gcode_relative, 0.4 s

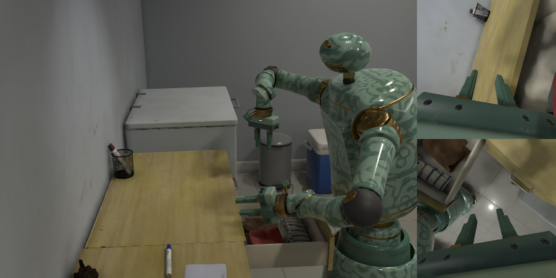R 388 -206 873, 0 0 -100, 76 -65 0, 40. L 510 168 804, 89 -41 -21, -27 -8 -96, 36. Base. Camera 632 1461 1482, -2 -94 -33, -100 3 -3

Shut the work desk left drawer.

T2 G91 G1 X-31.9 Y8.6 Z1.4 A2.7 B-6.2 C-7.7 S38.6
